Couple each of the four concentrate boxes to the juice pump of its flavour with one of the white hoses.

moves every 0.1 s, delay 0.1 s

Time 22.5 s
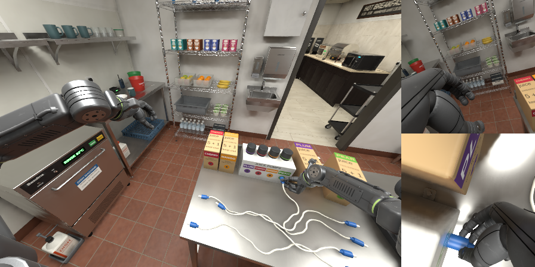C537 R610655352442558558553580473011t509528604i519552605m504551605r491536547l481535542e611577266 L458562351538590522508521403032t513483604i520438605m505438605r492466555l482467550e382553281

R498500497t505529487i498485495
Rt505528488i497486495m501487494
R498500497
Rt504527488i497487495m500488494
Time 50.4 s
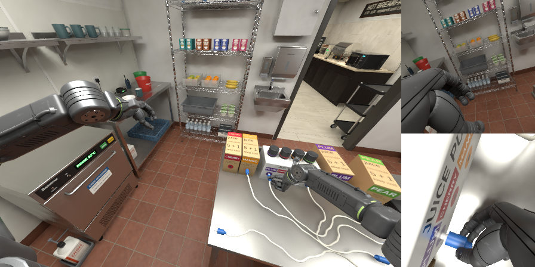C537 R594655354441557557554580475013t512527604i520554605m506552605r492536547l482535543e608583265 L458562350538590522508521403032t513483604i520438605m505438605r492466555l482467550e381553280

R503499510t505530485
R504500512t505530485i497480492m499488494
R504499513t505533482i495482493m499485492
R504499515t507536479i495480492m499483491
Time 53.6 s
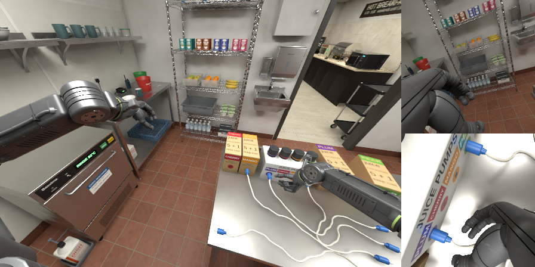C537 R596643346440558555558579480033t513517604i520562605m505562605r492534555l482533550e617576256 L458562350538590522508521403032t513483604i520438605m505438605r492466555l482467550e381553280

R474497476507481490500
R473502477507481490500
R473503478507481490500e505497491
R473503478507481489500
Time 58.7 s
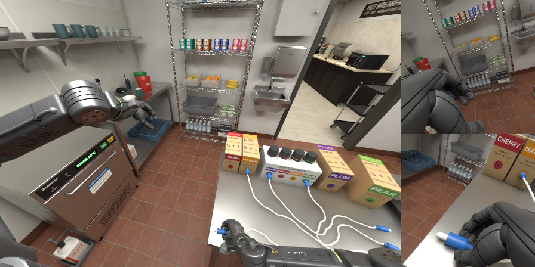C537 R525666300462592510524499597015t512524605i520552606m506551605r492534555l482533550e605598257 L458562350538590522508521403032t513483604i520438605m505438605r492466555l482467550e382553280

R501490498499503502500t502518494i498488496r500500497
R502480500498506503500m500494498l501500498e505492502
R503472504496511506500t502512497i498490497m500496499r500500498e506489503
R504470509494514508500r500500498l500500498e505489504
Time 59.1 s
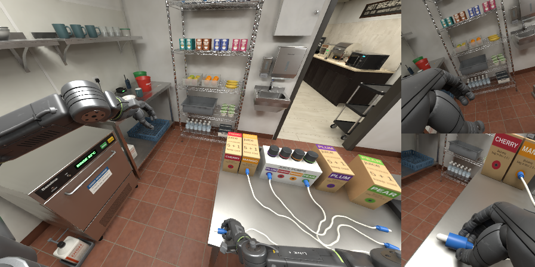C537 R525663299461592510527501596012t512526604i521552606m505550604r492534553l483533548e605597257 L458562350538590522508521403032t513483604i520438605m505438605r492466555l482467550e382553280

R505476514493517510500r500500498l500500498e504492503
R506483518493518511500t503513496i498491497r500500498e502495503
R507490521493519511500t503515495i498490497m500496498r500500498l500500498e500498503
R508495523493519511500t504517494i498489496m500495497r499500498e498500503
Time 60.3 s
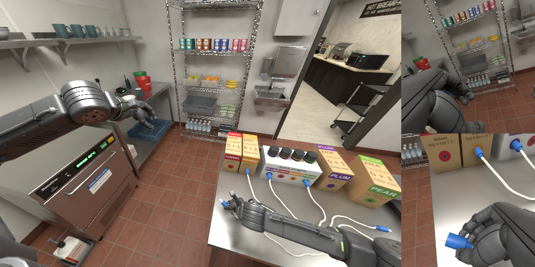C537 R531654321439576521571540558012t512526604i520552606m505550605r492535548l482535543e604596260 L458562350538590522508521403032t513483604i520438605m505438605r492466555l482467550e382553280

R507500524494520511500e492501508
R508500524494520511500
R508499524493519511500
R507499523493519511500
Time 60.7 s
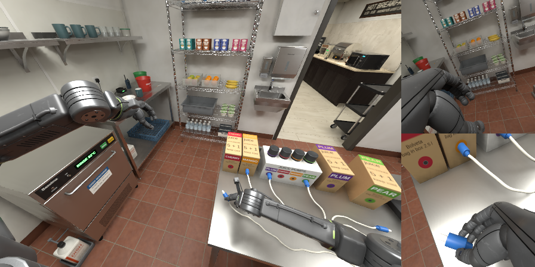C537 R533654330436570530576553537012t512526604i520552606m505550605r492535547l482535543e602596263 L458562350538590522508521403032t513483604i520438605m505438605r492466555l482467550e382553280

R507499523493519511500
R507499523493519511500
R508500523493519511500
R507499523493519511500
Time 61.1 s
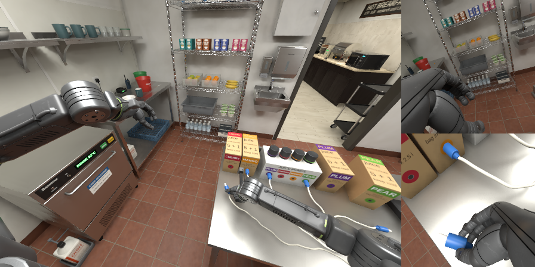C537 R535653338434565538574566515012t512526604i520552606m505550605r492535547l482535543e598597265 L458562350538590522508521403032t513483604i520438605m505438605r492466555l482467550e382553280

R507500524493519510500
R507500526493519510500
R509501529494519510500e483498515
R509501530494518510500
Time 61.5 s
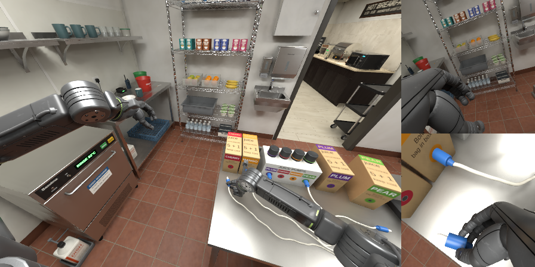C537 R538654347436561547566575493012t512526604i520552606m505550605r492535547l482535543e594598268 L458562350538590522508521403032t513483604i520438605m505438605r492466555l482467550e382553280

R508502529495514508500
R507503525497510506500
R505502516498506503500
hold
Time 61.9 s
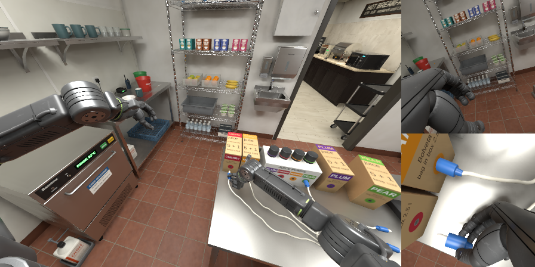C537 R540655358439558555555580477012t512526604i520552606m505550605r492535547l482535543e587598273 L458563350538590522508521403032t513483604i520438605m505438605r492466555l482467550e382553279

Rt504515495m499496498r500501500
R502499499t504512496i498490496m500497498
hold
Rm500497499
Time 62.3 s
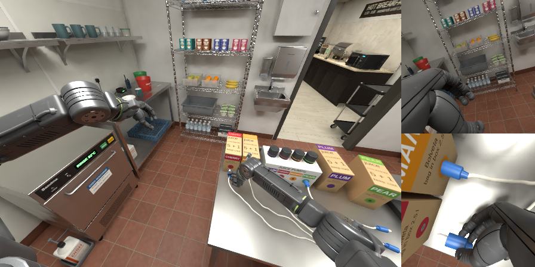C537 R541655360440557556554580475013t512526604i520552606m505550605r492536547l482535543e586598275 L458562350538590522508521403032t513483604i520438605m505438605r492466555l482467550e382553279

Rt503513496i498490497
R501500500
R502501505502502499500
R503501510502504499500
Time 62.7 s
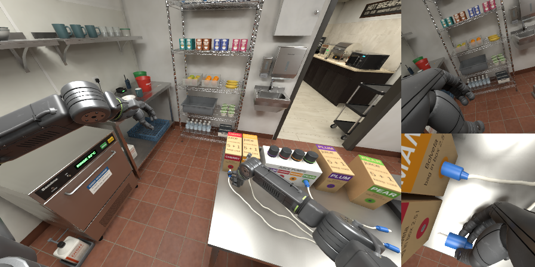C537 R541655360440558556554580475013t513526604i520552606m505550605r492536547l482535543e586597275 L458563350538590522508521403032t513483604i520438605m505438605r492466555l482467550e382553279

R503501511502504499500
R503500510
R503500508
R503499506
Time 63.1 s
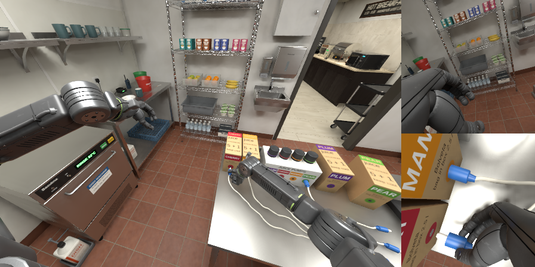C537 R542656364443557559554580475013t513526604i520552606m505550605r492536547l482535543e583597276 L458563350538590522508521403032t513483604i520438605m505438605r492466555l482467550e382553279

R503499506
R503499505
R502499503
R501499501
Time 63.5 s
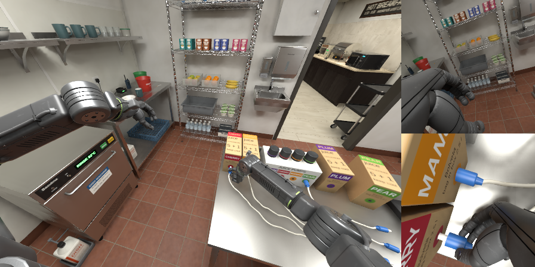C537 R543656367443557559554580475013t513526604i520552606m505550605r492536547l482535543e581597278 L458562350538590522508521403032t513483604i520438605m505438605r492466555l482467550e382553279

hold
hold
hold
R502499502t503520493i497486495m500493497
R503499506t504530486i497480491m499488494
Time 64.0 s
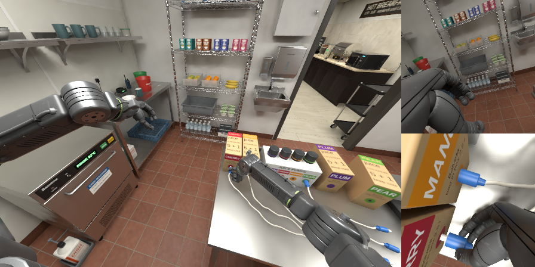C537 R543656367443557559554580475013t513526604i520552606m505550605r492536547l482535543e581596278 L458562350538590522508521403032t513483604i520438605m505438605r492466555l482467550e382553279

R503499510t505531485
R504499512i495480491m499488494
R504498513t505534483i490484494m500486493
R504498515t506535482i490484494
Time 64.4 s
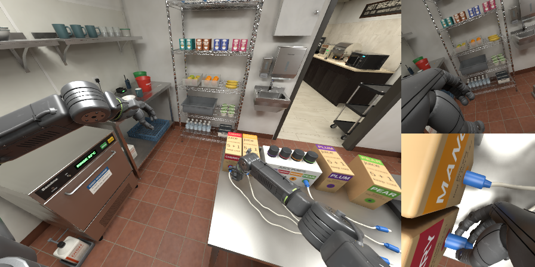C537 R544656370443557559554580474010t511526604i527548604m504548604r492536547l482535543e578596280 L458562350538590522508521403032t513483604i520438605m505438605r492466555l482467550e382553280

R504499514t507535482i491483493m499485492
R504499511t507532485i495483493m498486493
R503498506t506529488i497484494m498488495
R502498500t506526489i496485494m498489495
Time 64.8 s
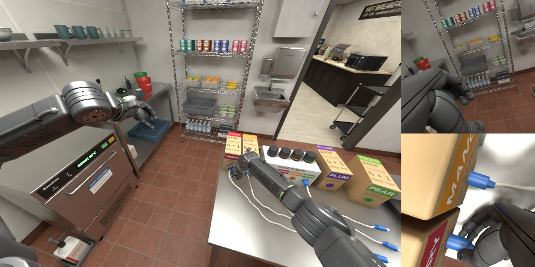C537 R545656373443558558554580474011t509526604i522550606m507549604r492536547l482535543e576595284 L458562351538590523509521403032t513483604i520438605m505438605r492466555l482467550e383553282

R501499498t506524491i495487495m498490496
R501499496t506522492m499491496
R501499496t505522492i497487495
Ri498487496m500492497
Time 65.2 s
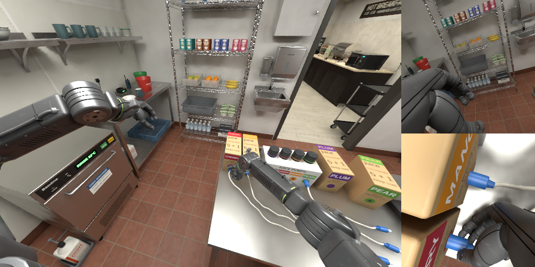C537 R544656371443557559554580474012t509526604i520551606m504549605r492536547l482535543e578595280 L458563350538590522508521402032t513483604i520438605m505438605r492466555l482467550e382553280

hold
R501499497t504517495i497490497m501495498
Rt503516495
Rt503515495i497491497m500496498
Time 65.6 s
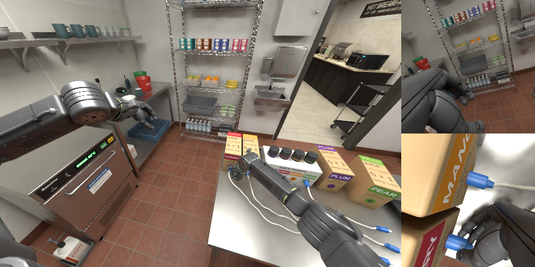C538 R544656370443557559554580475012t510525605i521551606m505549605r492536547l482535543e578596280 L458563350538590522508521403032t513483604i520438605m505438605r492466555l482467550e382553279

Rt502513497i498493498m500497499
R501499498t501505499i500497499m500499499
R501499499t500499500i501500500m500501500
Ri500501500m500501500
R502498499t500499500i500502500m500502500
R502498498t500498500i499503500m500503500
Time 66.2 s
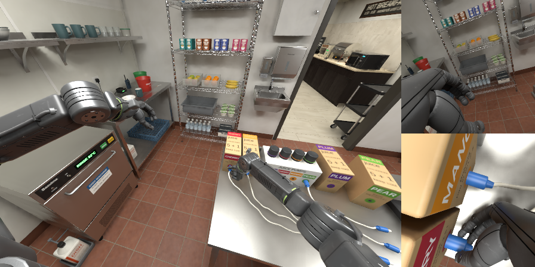C537 R544656370443557559554580475016t510523605i522552606m505550605r492536547l482535543e578596280 L458562350538590522508521403032t513483604i520438605m505438605r492466555l482467550e382553279

R502498497t500496499i499506499m500506500r500500501l500500501
R502498497t501492499i499510499m500512500r500498503l500498502
R503497496t502495499m500509500r500499503l501497503e506497500 L501500498
R506493492t502497500i500505500r500498505l500499503 L505508495500501500500
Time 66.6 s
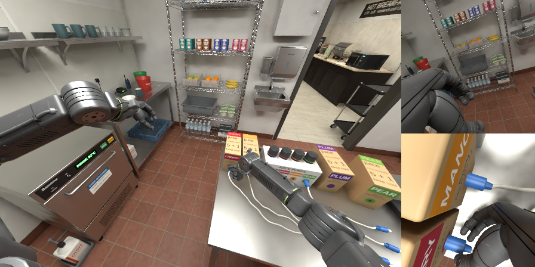C537 R544655370443557559554580475029t511517604i520560605m505559605r492535549l482534544e579596279 L458563350538590522508521403032t513483604i520438605m505438605r492466555l482467550e382553279

R509488487r500500503l500500502 L510519492499503500500
R511478481r500500503l500500502 L516531488498504500500
R511468477501499500500t501501500r500500502 L519540485497505501500
R514463472502495497500i499499500 L522548482496506501500
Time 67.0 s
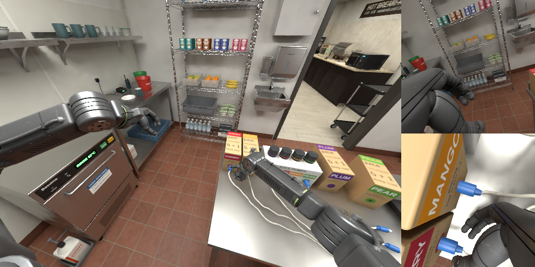C538 R547650365443557559554580475034t512516604i520563606m505562605r492535553l482533547e585594277 L461569348538590520505519402032t513483604i520438605m505438605r492466555l482467550e382553279

R516464469503490493500r500500502l500500501 L525553480496507501500
R519471469504485490500l500500501 L527557479496508500500
R520479470504483488500r500500501l500500501 L527558479496508500500
R521485472505482487500l501500502 L527559479496508500500
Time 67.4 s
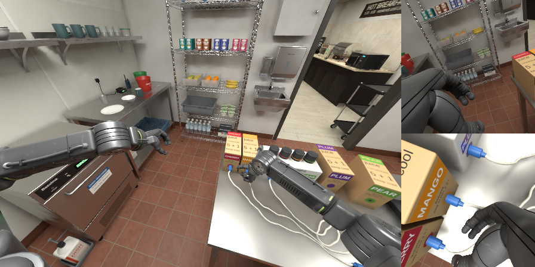C537 R552639356442560555563576485033t513517604i520562606m505562605r492534555l482533548e598591271 L470588342539591513497515401032t513483604i520438605m505438605r492466555l482467550e382557281

R521487473505481486500e527485481 L527559479496508501500
R521488474505481486500 L527559479496508501500
R521488474505482487500 L527558478496508500500e516523519
R520488474505482487500 L527558479496508500500e517525519
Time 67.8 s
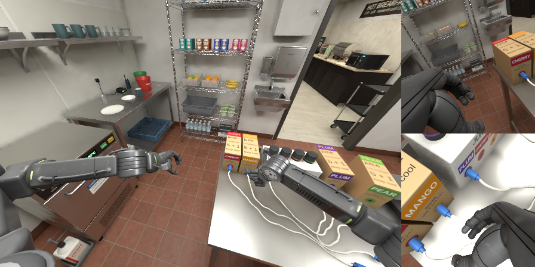C537 R559635347441566546576565504032t513517604i519562606m505562605r492534555l483533550e607587263 L479608335539592505488510401032t513483604i520438605m505438605r492466555l482467550e385563286

R520488473505482487500 L527558479496508500500e520527519
R520488474505482486500 L527559479496508501500
R520488474505482487500 L526558479496507501500
R519488474505482487500 L525555480496507501500
